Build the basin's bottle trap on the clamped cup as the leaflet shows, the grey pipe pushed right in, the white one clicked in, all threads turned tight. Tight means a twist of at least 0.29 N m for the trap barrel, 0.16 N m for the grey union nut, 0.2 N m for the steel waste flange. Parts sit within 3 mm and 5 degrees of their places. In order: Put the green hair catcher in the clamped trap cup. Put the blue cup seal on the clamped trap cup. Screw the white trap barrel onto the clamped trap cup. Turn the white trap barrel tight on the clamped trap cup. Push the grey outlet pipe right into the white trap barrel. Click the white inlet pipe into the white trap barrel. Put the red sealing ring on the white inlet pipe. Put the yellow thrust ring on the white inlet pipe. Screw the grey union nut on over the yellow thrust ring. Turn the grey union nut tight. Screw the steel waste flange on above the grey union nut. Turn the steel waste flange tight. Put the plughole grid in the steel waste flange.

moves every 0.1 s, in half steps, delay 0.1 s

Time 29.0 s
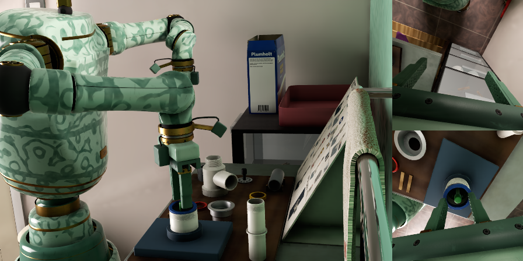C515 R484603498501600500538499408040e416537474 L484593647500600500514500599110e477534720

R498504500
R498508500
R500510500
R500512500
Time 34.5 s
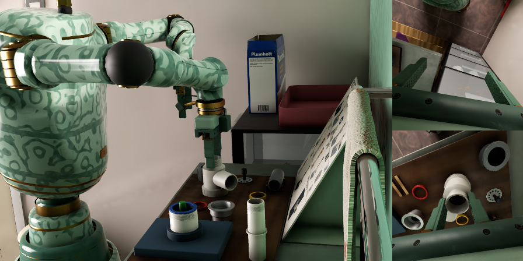C515 R502606563501600500536500593039e463534504 L484593647500600500514500599110e477534720

R498498500
R498492498500502500500
R497482492500506500500
R492466475500514500500
R486452453500526500500
R482446433500538500500
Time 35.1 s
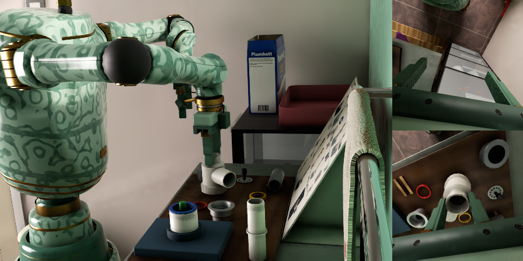C515 R501602561501600500541500591039e461532502 L484593648500600500514500599110e477534720

R479446420500544500500
R474450412498546502500
R474454410498546502500
R473456406498546500500
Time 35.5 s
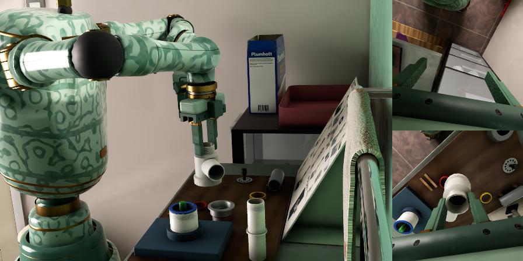C515 R496591544501600500566499575039e449527490 L484593647500600500514500599110e477534720

R473458406500546500500
R473462404500548502500
R473466404498548502500
R473472402498548500500
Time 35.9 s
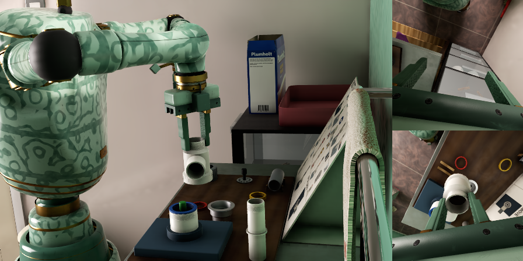C515 R491583525501600501588499548039e433525480 L484593647500600500514500599110e477534720

R473478404498544500500
R474492412498538500500
R477508428498528502500
R485514451498516500500
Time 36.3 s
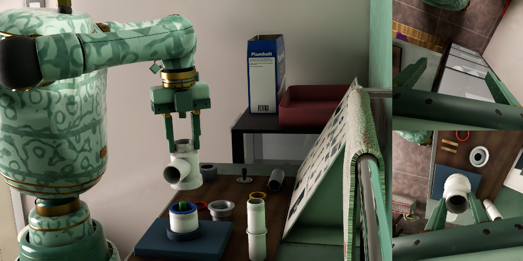C515 R485578505501600500598499518039e419527475 L484593647500600500514500599110e477534720

R492512475500506500500
R497506488
R500502496
R500500500498500500500
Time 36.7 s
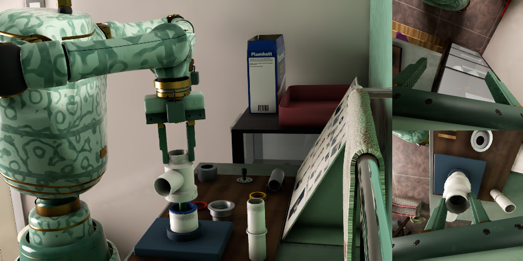C515 R483581498500600500599500511039e414529474 L484593647500600500514500599110e477534720

hold
hold
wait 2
R500500500
R500502500
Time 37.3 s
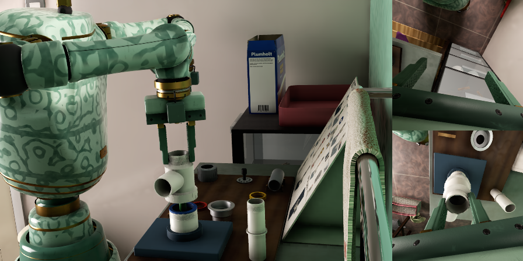C515 R483581498500600500599500511039e415529474 L484593647500600500514500599110e477534720

R500506500
R500512500
R500518500500498500500
R500520500500494500500
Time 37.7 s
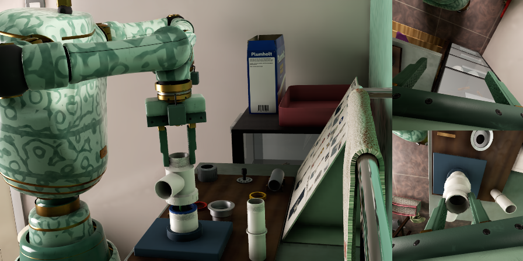C515 R484583498500600500599500511039e415529474 L484593647500600500514500599110e477534720

R500518500500486500500
R500514500500480500500
R500508500500472500500
R500504500500468500500
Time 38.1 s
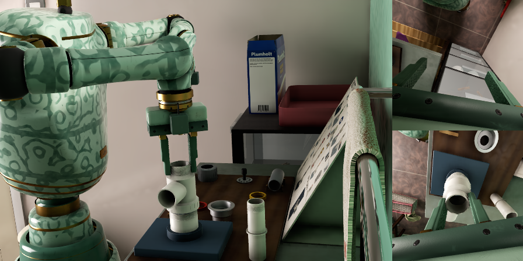C515 R484587498500600500598500520039e415530474 L484593647500600500514500599110e477534720

R498502500500470500500
R498502500500472500500
R500500500500478500500
R500498500500486500500
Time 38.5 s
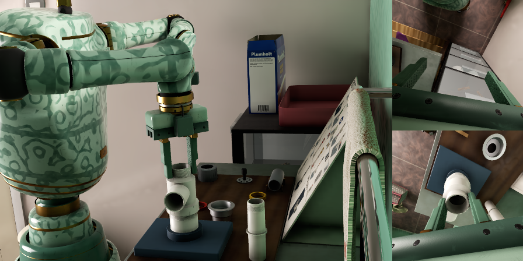C515 R484588498500600500591500541040e415530474 L484593647500600500514500599110e477534720

R500500500
R500502500
R500504500
R500506500
R500508500
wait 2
R498508500500500500500
R498508500500502500500
R500506500
R500504500500502500500
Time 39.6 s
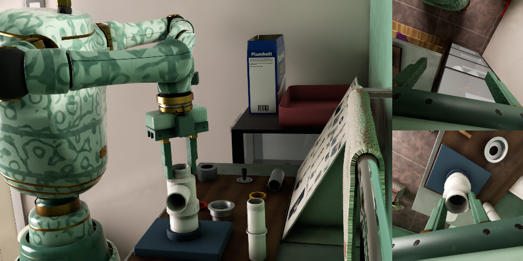C515 R484588498500600500590500545039e415531474 L484593648500600500514500599110e477534720

R500500500e498490498
R500496500e496494500
R500494500e500500500
R500492500e500498500
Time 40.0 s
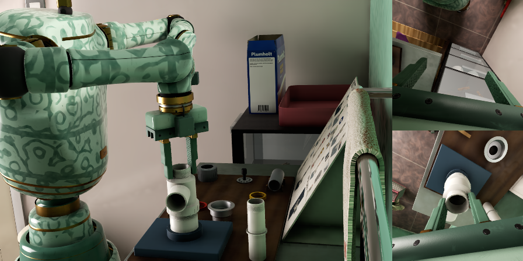C515 R484588498500600500590500544039e415530474 L484593647500600500514500599110e477534720

Re500496500
hold
hold
hold
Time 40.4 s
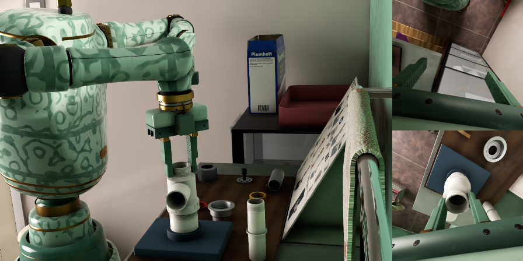C515 R484587498500600500590500544039e415529474 L484593647500600500514500599110e477534720

hold
hold
R498500502
hold
hold
R498498500
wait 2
R498494500500504500500
R498490500500512500500
R500480500500528500500
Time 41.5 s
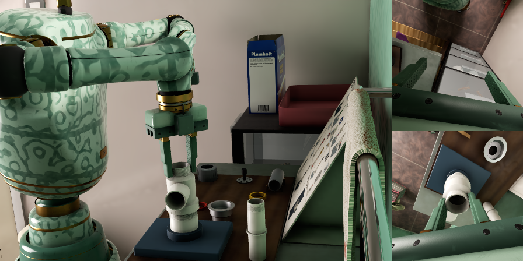C515 R484587498500600500590500543039e415529474 L484593647500600500514500599110e477534720

R500474500500542500500
R500476502500542500500
R498484500500532500500
R498490500500518500500
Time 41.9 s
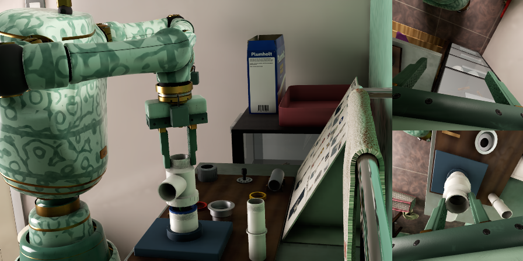C515 R484583498500600500598500519039e415529474 L484593647500600500514500599110e477534720

hold
hold
hold
R500502500
R500504498
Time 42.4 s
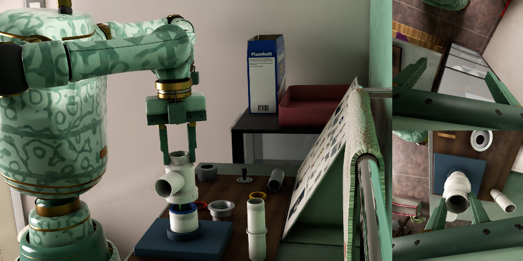C515 R484582498500600500599500511039e415529474 L484593647500600500514500599110e477534720

R500512498
R500518498500498498500
R500520500500492498500
R500520500500484500500
